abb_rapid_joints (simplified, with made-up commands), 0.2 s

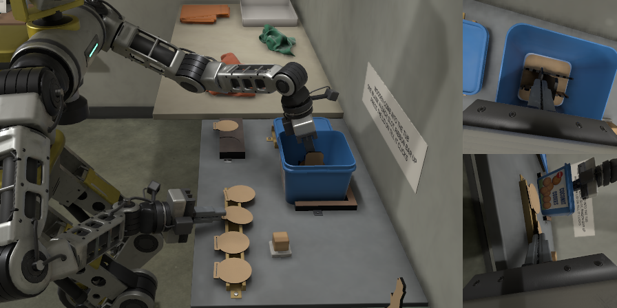R joints 4 57 -65 124 -63 -46 -168, 375 -149 31, 92 33 -22, 21 8 98, 1. L joints 61 -3 -46 57 28 -90 -140, 600 9 83, 31 -2 -95, 0 -100 2, 1. Torso joints 268. Base. Camera 382 -999 716, 2 85 -53, 100 -2 0
T_ROB_R: MoveAbsJ [4.2,57.3,-65.0,124.3,-62.8,-45.6,-168.2], v10, fine, tool0;
T_ROB_R: g_MoveTo 1.3;
T_ROB_L: MoveAbsJ [60.7,-3.5,-46.4,57.0,28.0,-90.3,-140.2], v10, fine, tool0;
T_ROB_L: g_MoveTo 1.3;
Set_torso [268.4];
Set_base [0.0,0.0,0.0];

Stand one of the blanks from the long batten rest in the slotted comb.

T_ROB_R: g_MoveTo 0.0;
T_ROB_L: MoveAbsJ [60.5,-3.3,-46.2,57.1,28.2,-90.1,-140.3], v10, fine, tool0;
T_ROB_L: g_MoveTo 16.3;
